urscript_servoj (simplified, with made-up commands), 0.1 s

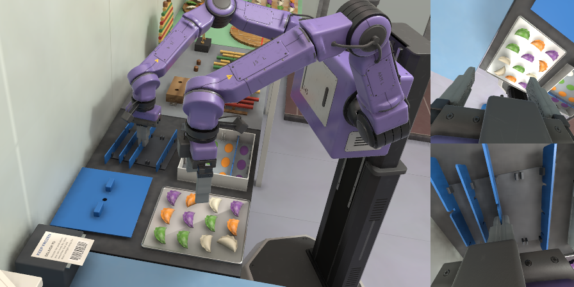R joints 106 20 51 73 96 75 -43, 591 -137 35, 0 0 -100, -89 45 0, 2. L joints 156 6 -4 95 16 -72 17, 520 297 227, 0 0 -100, 0 -100 0, 94. Torso joints 684. Base. Camera 726 1117 926, -23 -79 -57, -97 22 9
right: servoj([1.8525, 0.3448, 0.8815, 1.2806, 1.6727, 1.3100, -0.7435])
right: rq_move(249)
left: servoj([2.7279, 0.0988, -0.0616, 1.6553, 0.2740, -1.2565, 0.2882])
left: rq_move(0)
set_torso([0.684])
set_base([0.000, 0.000, 0.0000])

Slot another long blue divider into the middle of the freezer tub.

right: servoj([1.9222, 0.3607, 0.8909, 1.3136, 1.6814, 1.3702, -0.7627])
right: rq_move(255)
left: servoj([2.7291, 0.0988, -0.0618, 1.6566, 0.2737, -1.2559, 0.2880])
set_base([0.000, 0.000, 0.0003])
